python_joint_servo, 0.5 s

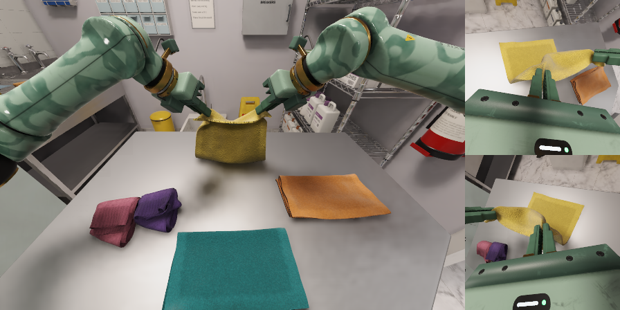R joints 122 39 -85 100 -109 71 18, 627 -80 1046, 49 49 -72, 52 -83 -21, 5. L joints 105 35 -62 100 106 -90 -117, 625 75 1041, 48 -49 -73, -51 -83 21, 5. Torso joints 181. Base. Head 0 40. Camera 226 0 1222, 77 0 -64, 0 -100 0
right.servo_j([2.123, 0.688, -1.482, 1.744, -1.908, 1.242, 0.314])
right.gripper.move(0.005)
left.servo_j([1.829, 0.605, -1.089, 1.739, 1.852, -1.576, -2.033])
left.gripper.move(0.005)
torso.move(0.181)
base.move(0.000, 0.000, 0.000)
head.move(0.000, 0.697)

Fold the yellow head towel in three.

right.servo_j([2.117, 0.704, -1.489, 1.791, -1.910, 1.252, 0.326])
right.gripper.move(0.003)
left.servo_j([1.819, 0.625, -1.101, 1.791, 1.867, -1.586, -2.013])
left.gripper.move(0.003)
